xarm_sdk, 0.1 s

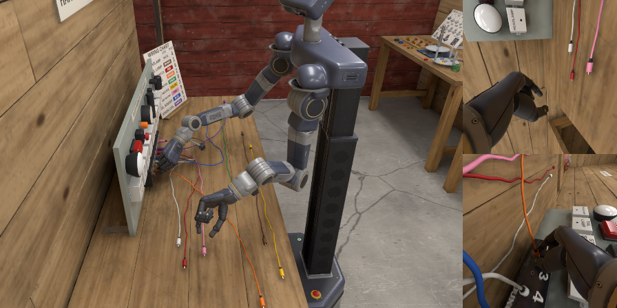R 614 11 876, 73 4 -68, -5 100 0, 2, tips 16 35 124, 16 59 126, 7 45 64, -10 43 57, -22 42 52. L 420 490 972, 32 69 -65, -91 42 0, 13, tips 15 -27 124, 15 -66 126, 6 -43 74, -10 -40 66, -21 -39 60. Base. Camera 395 1304 1733, -5 -85 -52, -100 6 0
right.set_servo_cartesian([614.0, 11.5, 876.4, 179.9, 47.3, -177.4])
right.set_gripper_position(17)
right.move_thumb(15.5, 35.0, 124.3)
right.move_index(15.6, 59.0, 126.0)
right.move_middle(6.6, 44.9, 63.6)
right.move_ring(-9.9, 42.8, 57.2)
right.move_little(-21.9, 41.6, 51.8)
left.set_servo_cartesian([420.4, 489.8, 972.1, -179.9, 49.7, -114.9])
left.set_gripper_position(113)
left.move_thumb(15.2, -27.1, 124.3)
left.move_index(15.0, -66.3, 125.6)
left.move_middle(6.2, -43.4, 74.4)
left.move_ring(-10.0, -40.1, 65.8)
left.move_little(-21.5, -38.7, 59.7)
base.move(0.0, 0.0, 0.0)

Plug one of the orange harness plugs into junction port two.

right.set_servo_cartesian([617.5, 10.9, 877.2, 179.9, 47.3, -177.4])
right.set_gripper_position(0)
right.move_thumb(15.3, 44.0, 121.4)
right.move_index(16.7, 49.9, 123.1)
right.move_middle(6.6, 45.0, 63.8)
right.move_ring(-10.0, 42.8, 57.3)
right.move_little(-21.5, 41.6, 51.8)
left.set_servo_cartesian([420.3, 489.8, 972.2, -179.8, 49.8, -114.9])
left.set_gripper_position(112)
left.move_thumb(15.5, -27.9, 124.2)
left.move_index(14.8, -66.4, 125.5)
left.move_middle(6.1, -43.4, 74.5)
left.move_ring(-10.0, -40.2, 65.6)
left.move_little(-21.3, -38.6, 59.7)
